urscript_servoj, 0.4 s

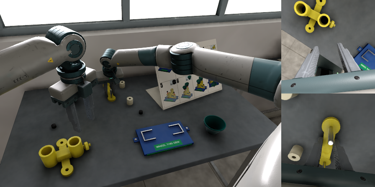R joints 80 5 -99 38 -103 64 55, 865 -106 16, 30 -8 -95, 27 96 1, 28. L joints 90 36 -82 114 -87 97 -76, 542 144 208, 0 0 -100, 43 -90 0, 51. Torso joints 730. Camera 116 246 638, 63 -48 -61, -59 -81 3
servoj([1.3971, 0.0802, -1.7315, 0.6607, -1.8028, 1.1240, 0.9532]) # right
rq_move(199) # right
servoj([1.5646, 0.6248, -1.4384, 1.9894, -1.5270, 1.6887, -1.3268]) # left
rq_move(154) # left
set_torso([0.730])

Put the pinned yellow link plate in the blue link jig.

servoj([1.4481, 0.1436, -1.7267, 0.7982, -1.7966, 1.1624, 0.9499]) # right
rq_move(254) # right
servoj([1.5650, 0.6247, -1.4383, 1.9913, -1.5269, 1.6889, -1.3250]) # left
